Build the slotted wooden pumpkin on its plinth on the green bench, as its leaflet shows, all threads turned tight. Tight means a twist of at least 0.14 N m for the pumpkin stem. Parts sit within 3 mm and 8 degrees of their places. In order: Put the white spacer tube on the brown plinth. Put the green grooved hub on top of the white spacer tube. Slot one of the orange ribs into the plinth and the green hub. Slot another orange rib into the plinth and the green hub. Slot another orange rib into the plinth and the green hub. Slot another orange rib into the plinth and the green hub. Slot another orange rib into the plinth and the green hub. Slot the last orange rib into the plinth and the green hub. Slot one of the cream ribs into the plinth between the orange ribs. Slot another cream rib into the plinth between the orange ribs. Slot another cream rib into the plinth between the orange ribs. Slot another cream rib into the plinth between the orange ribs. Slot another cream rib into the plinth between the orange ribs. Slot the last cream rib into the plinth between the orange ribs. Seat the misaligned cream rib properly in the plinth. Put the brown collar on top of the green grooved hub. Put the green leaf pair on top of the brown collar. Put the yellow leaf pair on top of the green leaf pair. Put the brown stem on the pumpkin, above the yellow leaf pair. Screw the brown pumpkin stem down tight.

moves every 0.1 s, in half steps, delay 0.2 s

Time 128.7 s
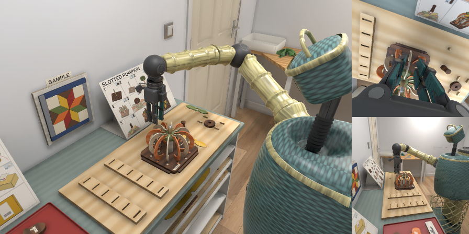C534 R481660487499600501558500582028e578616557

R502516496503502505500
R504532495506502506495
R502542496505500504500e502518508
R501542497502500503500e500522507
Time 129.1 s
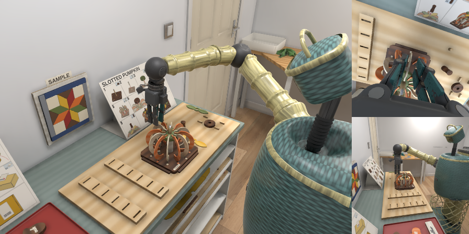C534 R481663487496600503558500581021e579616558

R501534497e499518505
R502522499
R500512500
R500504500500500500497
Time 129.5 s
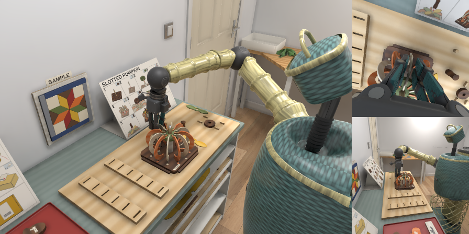C534 R481671486494600504558500581019e579620559

hold
hold
R499500498500500500484
hold
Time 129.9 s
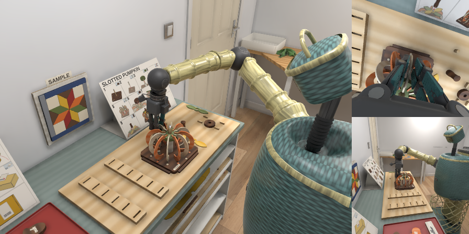C534 R482672487494600505558500581016e579621559

hold
hold
hold
R500496500
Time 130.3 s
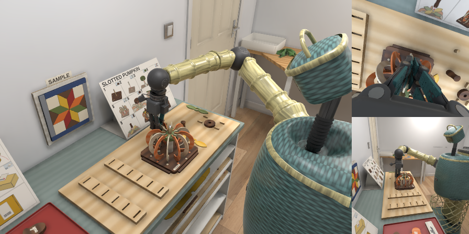C534 R481672486494600505558500581003e579620559

R500494500499500498500
R497492502496500493500
R493490504491500489500
R491492508489500485500
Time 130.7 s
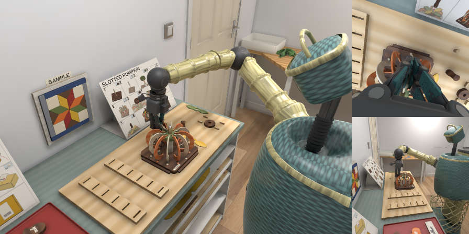C534 R481671487495600504558500581003e579620559

R489494509489500485500
R490496506491500489500
R493498504495500491500
R498500504497500495500
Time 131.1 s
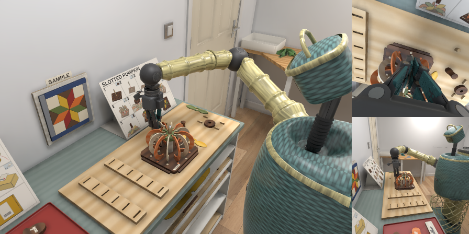C534 R479669488506600496558500581003e576621558

hold
hold
hold
R501504497e499510503
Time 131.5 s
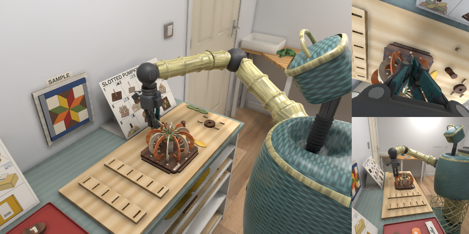C534 R479670489509599494558500581003e575622558

R501508497
R500512500
R500512500
R498508501
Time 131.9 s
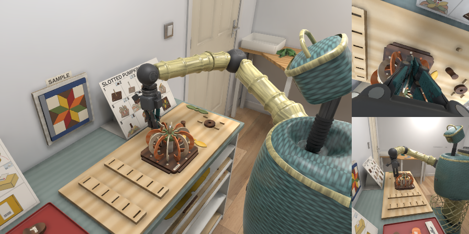C534 R479671489509599494558500581003e574623558

R497504502501500502500
R501502497503500505500
R506504494505500509500
R509508492507500512500
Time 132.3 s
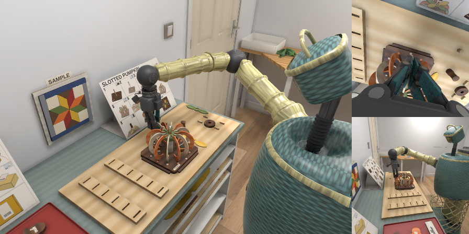C534 R478672489508599494558500581003e574624558

R509510492509500511500
R509508492507500508500
R506504494503500505500
R503502498
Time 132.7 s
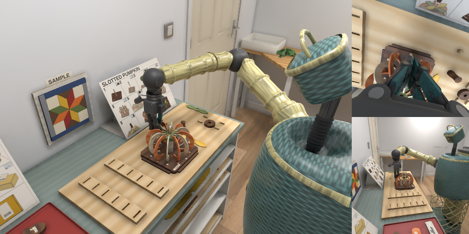C534 R480674488500600500558500581003e577622559

hold
hold
R499500498502500499510
R499500498500500500508
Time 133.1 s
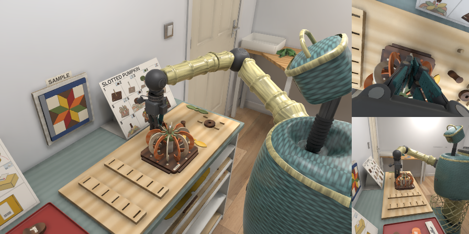C534 R481674487498600500558501581003e578622559

hold
R502500499
hold
hold
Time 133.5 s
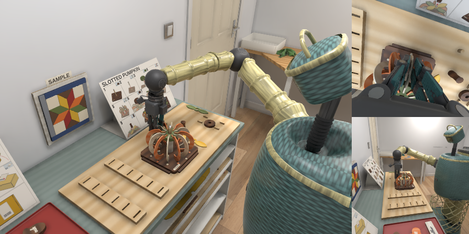C534 R481674487498600500558501581014e578622559

hold
R500468500e498492497
R501434502502500499514e500478493
R510406506502502499500e514460492
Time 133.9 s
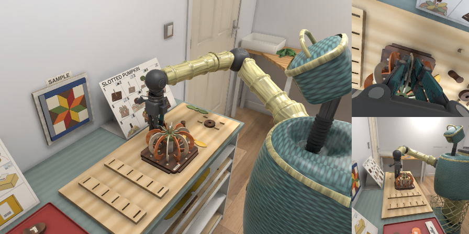C534 R481674487498600500558501581014e578622559

R525398515499504498533e530456496
R551426533500506500500e558470512
R575476549500510500530e583498530
R592522562499514498500e604526543
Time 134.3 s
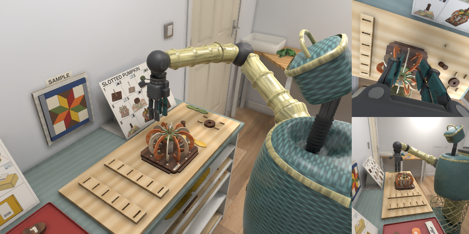C534 R485654490498600501560501580048e582615558

R602550568499516498517e617542545
R608564569499516498500e625550540
R608570569499516498500e631554534
R608570569499516498500e633556526
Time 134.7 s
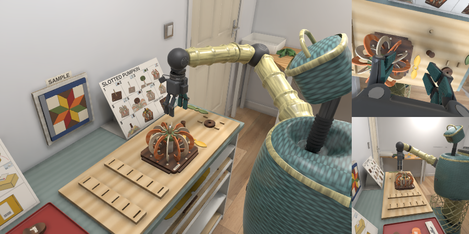C534 R506659503498600500568501573078e603619566

R606568570502516499500e636560518
R607568567502514499500
R603568565499514498500
R589560557499514498500
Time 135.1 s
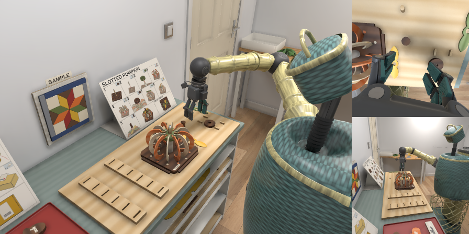C534 R529675519498600500576502564078e633631572

R570550545501512497500
R544532528
R521514513502502499500
R506504503
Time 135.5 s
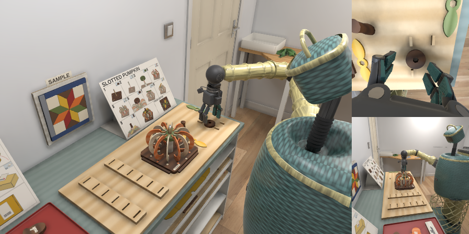C534 R547687530498600500582502557078e659642571

hold
hold
R498500501
R495500503500500500497
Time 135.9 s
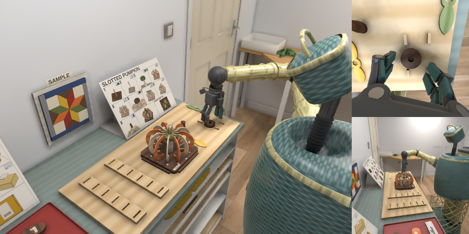C534 R549688532498600500582501557078e663643570

R494506506
R494512506500500500493
R496520505e497514502
R498526501500500500497
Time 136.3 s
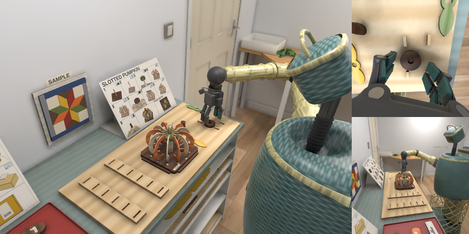C534 R548689533499600500582501557072e663643570

R499524498
R499518498
hold
hold
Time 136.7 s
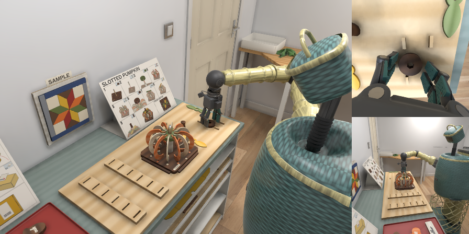C534 R548694533499600500582501557068e663646570

R500500500500500500460
R500500500500500500460
R499500498500500500460
R499500498500500500490
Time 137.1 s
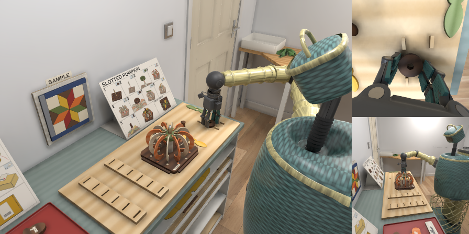C534 R548695533499600500582501557056e663646570

R499500498500500500490
R500500500500500500490
hold
hold
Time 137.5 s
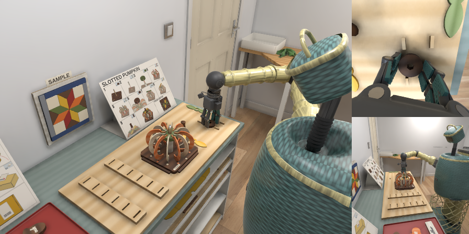C534 R548695533498600500582501557055e663646570

hold
hold
hold
R499486498
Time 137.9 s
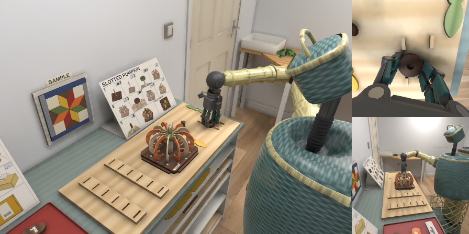C534 R548695533498600500582501557055e663646570

R497468495
R490436487502502499500
R479410475501504497500
R460396456499506498500e435452508
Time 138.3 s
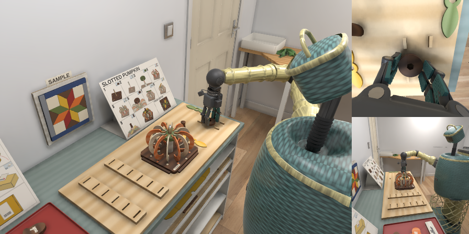C534 R547690533498600500583501556055e662645570

R446394439500508500500e413444506
R435396429500508500500e399430501
R429400421500508500500e390424495
R427426418500510500500e392432489
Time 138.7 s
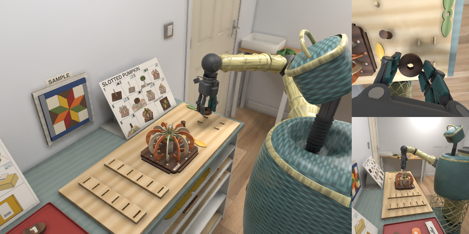C534 R538668522499600500585501552055e649634571

R429456419498510501500e396444484
R429480419498510501500e399456482
R428494420498510501500e399460478
R428500420498510501500e400468475
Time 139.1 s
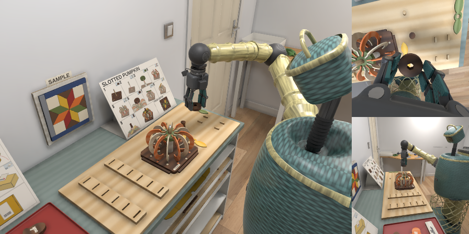C534 R523653505499600500589501546055e625619569

R429500419498510501500e402470471
R432502424499510503500e407474468
R438502430499510503500e416476468
R452504445498508501500e435482473
